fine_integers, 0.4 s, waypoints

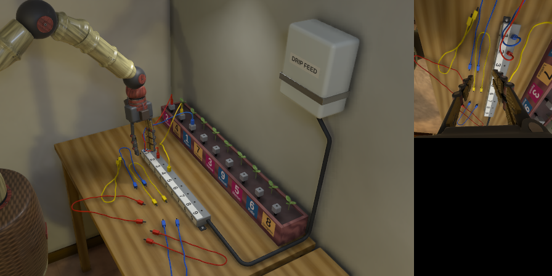R 585 188 147, 4 -18 -98, 93 37 -3, 51. Base. Camera 344 -1210 1141, 28 78 -56, 95 -31 3
58543,18812,14684,16810,24843,-1917,5056,0,0,0

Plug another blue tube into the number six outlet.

57303,15832,8965,19183,23418,-1300,5057,16,-11,-1
